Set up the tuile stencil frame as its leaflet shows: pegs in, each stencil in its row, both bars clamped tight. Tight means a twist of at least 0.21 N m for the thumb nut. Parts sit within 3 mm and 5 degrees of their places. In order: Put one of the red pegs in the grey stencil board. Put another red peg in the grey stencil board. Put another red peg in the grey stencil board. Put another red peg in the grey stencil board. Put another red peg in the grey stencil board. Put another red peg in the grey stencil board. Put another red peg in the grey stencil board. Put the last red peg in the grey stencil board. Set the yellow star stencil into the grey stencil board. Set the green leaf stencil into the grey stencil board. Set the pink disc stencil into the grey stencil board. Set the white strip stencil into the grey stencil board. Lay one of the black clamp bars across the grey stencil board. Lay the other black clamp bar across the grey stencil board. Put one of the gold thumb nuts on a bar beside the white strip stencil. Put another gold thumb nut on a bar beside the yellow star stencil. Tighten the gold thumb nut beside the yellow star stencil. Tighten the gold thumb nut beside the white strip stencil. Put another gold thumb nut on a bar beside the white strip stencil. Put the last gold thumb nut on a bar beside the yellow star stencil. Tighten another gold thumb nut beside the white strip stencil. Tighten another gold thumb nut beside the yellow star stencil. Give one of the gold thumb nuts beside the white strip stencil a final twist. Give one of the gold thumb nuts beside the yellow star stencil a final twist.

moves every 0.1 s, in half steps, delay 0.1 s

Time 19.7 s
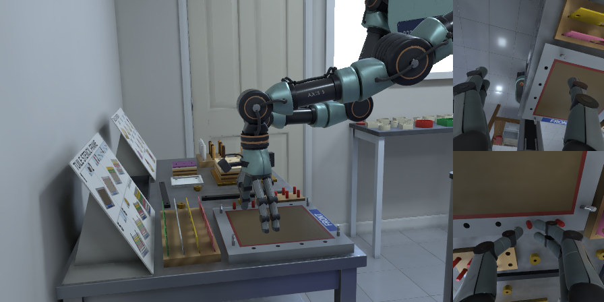C511 R519591565493600495402492485017t500483645i512517647m488516647e600529590 L514575477500600500470500595126t500575645i512426647m488426647e591495478

R521446535502500498500
R532466555502500496500
R545484580504500494500
R553492594504498494500
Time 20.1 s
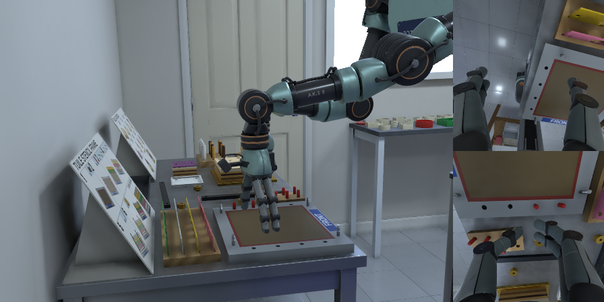C511 R524581574494600496401494484017t500483645i512517647m488516647e602529598 L514575477500600500470500595126t500575645i512426647m488426647e591495478

R555498598504498494500
R553498592504500494500
R538498565502500494500
R526498545
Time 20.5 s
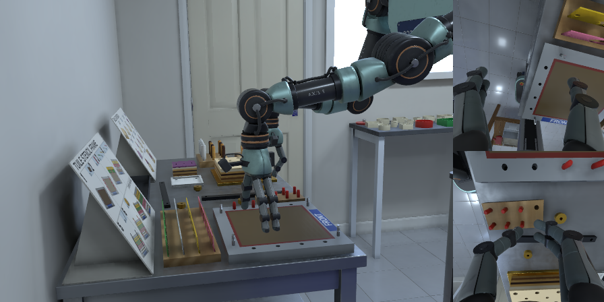C511 R534581593499600499401498484017t500483645i512517647m488516647e610525619 L514575477500600500470500595126t500575645i512426647m488426647e591494478

R513496518
hold
R502498498
hold
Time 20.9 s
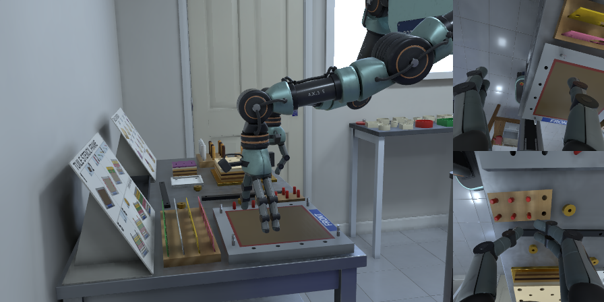C511 R536581597500600499401500483017t500483645i512517647m488516647e611521626 L514575477500600500470500595126t500575645i512426647m488426647e591494478

R502502500
R502512500502500500500
R502528500
R502548498
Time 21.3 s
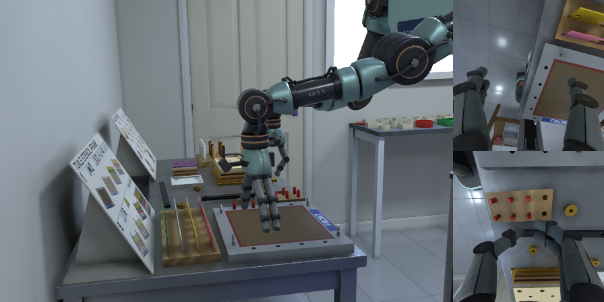C511 R536583598500600500401500484017t500483645i512517647m488516647e611522625 L514575477500600500470500595126t500575645i512426647m488426647e591494478

R502562498
R502554498
R502534498
R504516498
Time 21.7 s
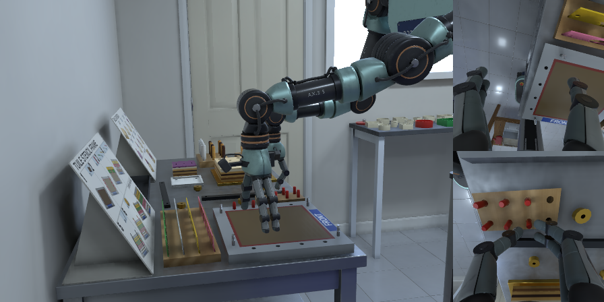C511 R536595597500600500401500484017t500483645i512517647m488516647e612525620 L514575477500600500470500595126t500575645i512426647m488426647e591494478

hold
hold
hold
Rt500505500i500495500m500495500
hold
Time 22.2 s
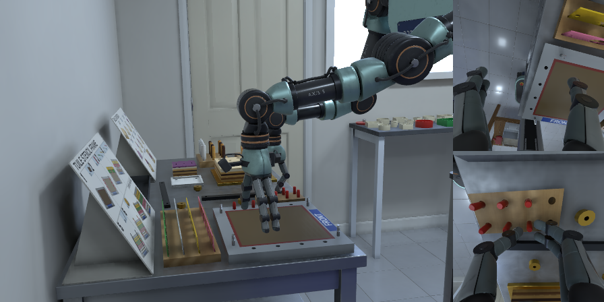C511 R536596597500600500401500483017t500483645i512517647m488516647e612525619 L514575477500600500470500595126t500575645i512426647m488426647e591494478

Ri500494500m500495500
Rt500505500i500494500m500495500
Rt500505500i500494500m500495500
Rt500499500i500499500m500495500
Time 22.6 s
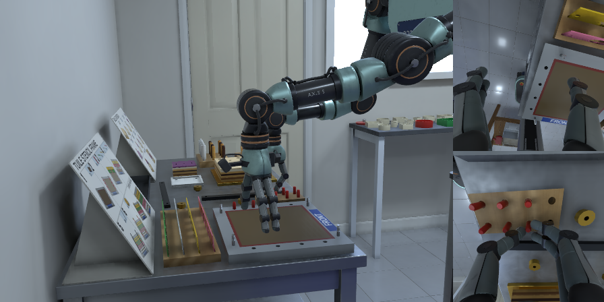C511 R536596597500600500401500483006t500488645i512511647m488511647e612525619 L514575477500600500470500595126t500575645i512426647m488426647e591494478

Rt500499500m500495500
Rt500504498i500495498m500498499
R502494500t500509497i500492497m500497498
R502476500t500512495i500490496m500495497
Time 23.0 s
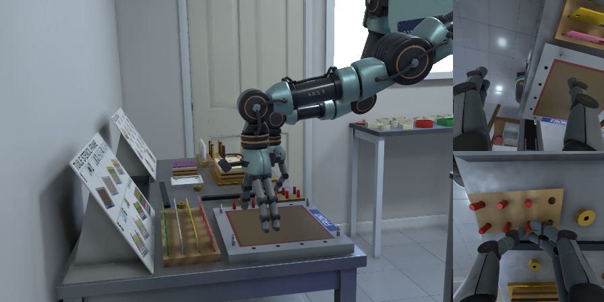C511 R536596597500600500401500483003t500488646i512510647m488506647e612525619 L514575477500600500470500595126t500575645i512426647m488426647e591494478

R502454498t500510496m500496498
R502426496i500489496
R502414488t500507497
R499422472498500502500i500488495
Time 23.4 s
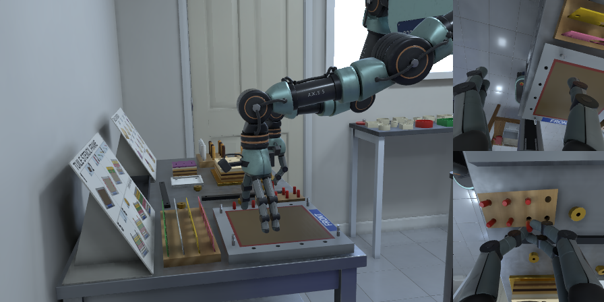C511 R536588597500600500401500484000t500492644i512511648m488502644e612523622 L514575477500600500470500595126t500575645i512426647m488426647e591494478

R498448448
R495472416496500504500
R492488394496500506500
R492500396496500508500
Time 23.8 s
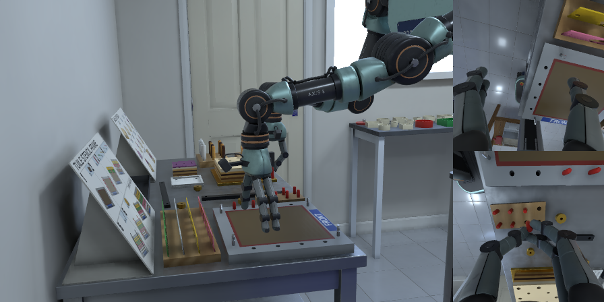C511 R535576587498600498401498484000t500492644i512510648m488502644e611526617 L514575477500600500470500595126t500575645i512426647m488426647e591494478

R493510410496502506500
R498534440498502504500
R499552464498500504500
R502556486
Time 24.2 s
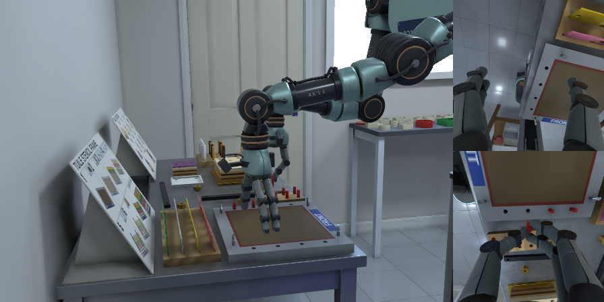C511 R533579568494600496401493485000t500492644i512510648m488502644e612531596 L514575477500600500470500595126t500575645i512426647m488426647e591494478

R502544498
R502526502
hold
hold
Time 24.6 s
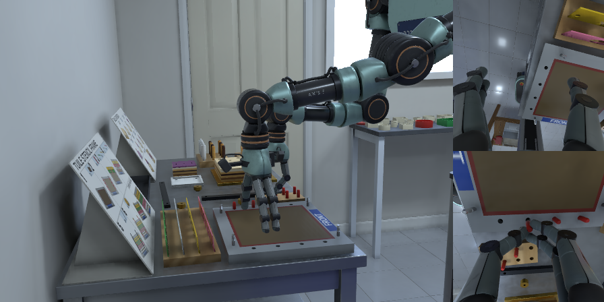C511 R533589567493600495402492484000t500492644i512510648m488502644e613531594 L514575477500600500470500595126t500575645i512426647m488426647e591494478

hold
R502500500498500500500
R502506500494500502500
R502510502492500504500
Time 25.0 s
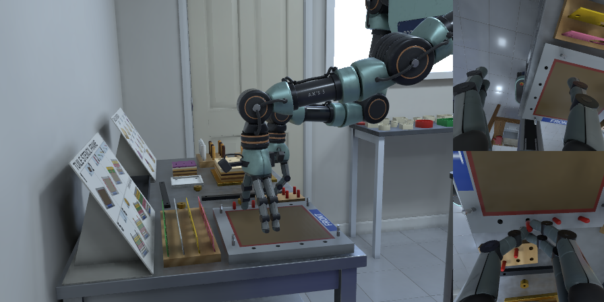C511 R533589567493600495402492484000t500492644i512510648m488502644e613531594 L514575477500600500470500595126t500575645i512426647m488426647e591494478

R502510500
R502508500498500502500
R502508498
R504510498
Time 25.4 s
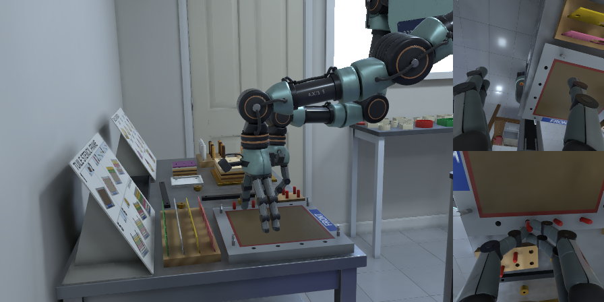C511 R533592567491599491402490485000t500492644i512510648m488502644e614531596 L514575477500600500470500595126t500575645i512426647m488426647e591494478

R502510498
R502510500t500506498i500487494
R502510500
R504510500
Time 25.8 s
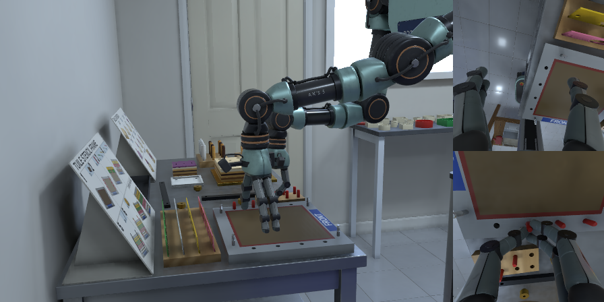C511 R533594567491599491402490485000t500492645i512510648m488502644e614531596 L514575477500600500470500595126t500575645i512426647m488426647e591494478

R504508498
R502504498
hold
hold
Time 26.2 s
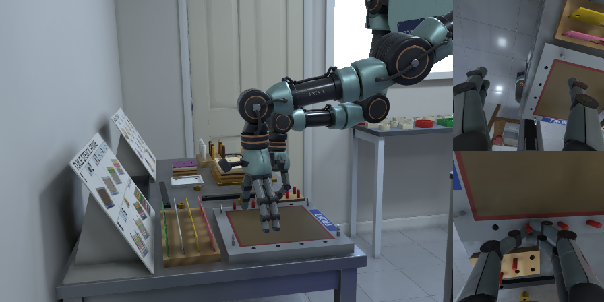C511 R533596567491599491402490485000t500492645i512510647m488502644e614531596 L514575477500600500470500595126t500575645i512426647m488426647e591494478

hold
Rt500505498i500491496
Rt500502500i500497499m500499500
Rt500499500i500501500m500501500
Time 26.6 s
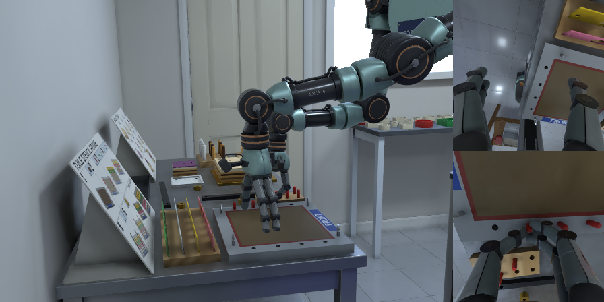C511 R533596567491599491402490485000t500492645i512510647m488502644e614531596 L514575477500600500470500595126t500575645i512426647m488426647e591494478

Rt500498500i500502500m500502500
Rt500496500i500503500m500504500
Rt500495500i500504500m500505500
Rt500493500i500505499m500510501
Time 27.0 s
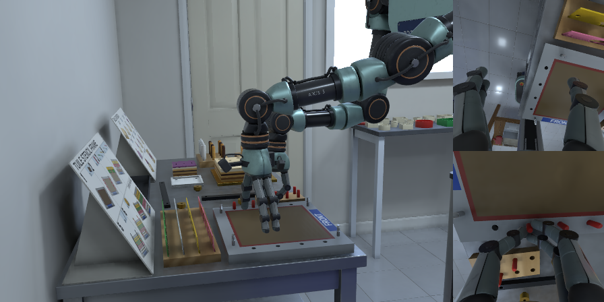C511 R533596567491599491402490485002t500489645i512513648m488504644e614531596 L514575477500600500470500595126t500575645i512426647m488426647e591494478

Rt500492500i500503499m500510501
Rt500493500m500508501
Rt500495501m500505502
R502496500m500502501
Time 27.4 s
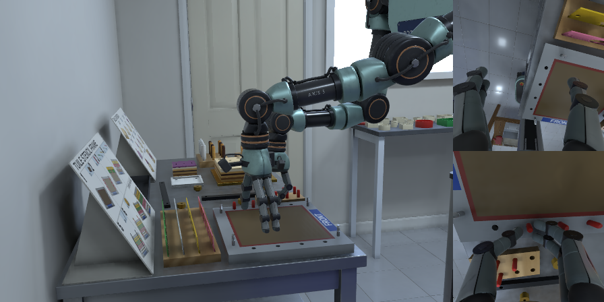C511 R533596567491599491402490485016t500482645i512517647m488514645e614531596 L514575477500600500470500595126t500575645i512426647m488426647e591494478

R502482500m500501501
R504466500
R506446504t500502500
R512436510502500498500t500503500
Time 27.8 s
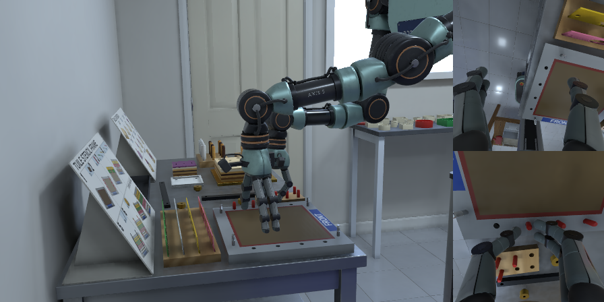C511 R533593567491599491402490485020t500479646i512517647m488516647e614531596 L514575477500600500470500595126t500575645i512426647m488426647e591494478

R525444523
R539460537504500496500
R558478556506500494500
R570490568508500492500
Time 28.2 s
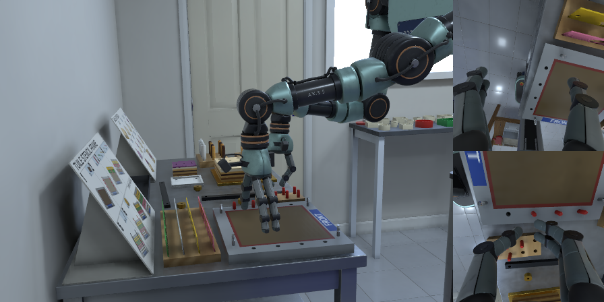C511 R538582571493599493402491484017t500482646i512517647m488516647e617530602 L514575477500600500470500595126t500575645i512426647m488426647e591494478

R576498575508498490500
R570498570508498492500
R554498554506500494500
R537498533504500496500
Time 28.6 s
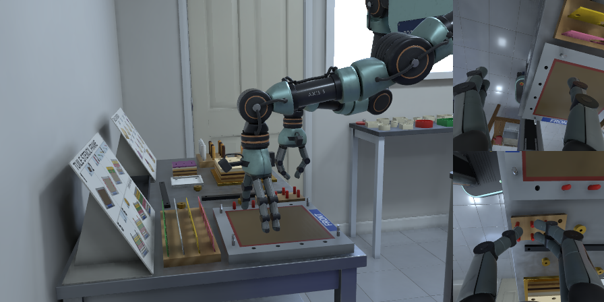C511 R552581586498600498401498483017t500482646i512517647m488516647e626525620 L514575477500600500470500595126t500575645i512426647m488426647e591494478

R518498515
hold
hold
hold
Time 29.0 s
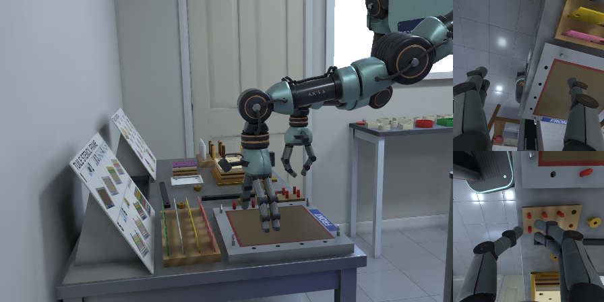C511 R557581591500600500401500483017t500482646i512517647m488516647e628522627 L514575477500600500470500595126t500575645i512426647m488426647e591494478

R504512500
R504528500
R504548500
R502560498
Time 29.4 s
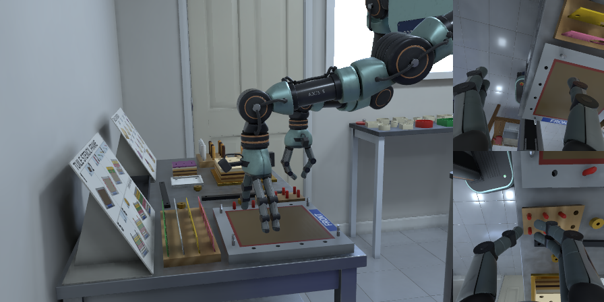C511 R557584591500600500401500483017t500482646i512517647m488516647e629522625 L514575477500600500470500595126t500575645i512426647m488426647e591494478

R502554498
R502536498500500500500
R502518498
hold
